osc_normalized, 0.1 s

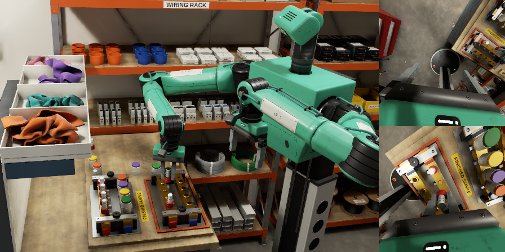R 467 -185 161, 1 0 -100, 79 -61 1, 25. L 400 142 395, 0 0 -100, 0 -100 0, 110. Base. Camera 1224 999 1039, -52 -74 -43, -83 55 6

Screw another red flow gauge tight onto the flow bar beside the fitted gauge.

[0.011, 0.024, -0.067, 0.007, 0.002, 0.010, 1.00, 0.000, 0.000, 0.000, 0.000, 0.000, 0.000, -1.00, 0.000, 0.000, 0.000]
